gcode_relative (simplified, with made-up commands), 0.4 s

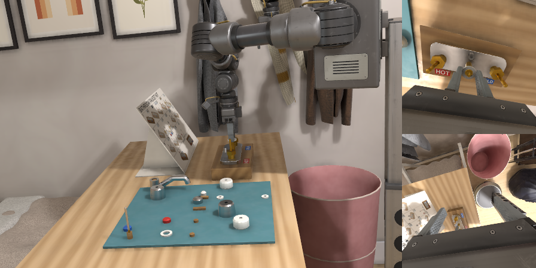R 380 -400 410, 0 0 -100, -97 -24 0, 110. L 469 -20 115, 0 0 -100, 23 -97 0, 31. Base. Camera -57 1492 575, 38 -89 -26, -92 -37 -10

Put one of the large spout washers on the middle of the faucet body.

T2 G91 G1 X0.1 Y0.3 Z-10.1 A0.0 B0.0 C0.0 S22.9
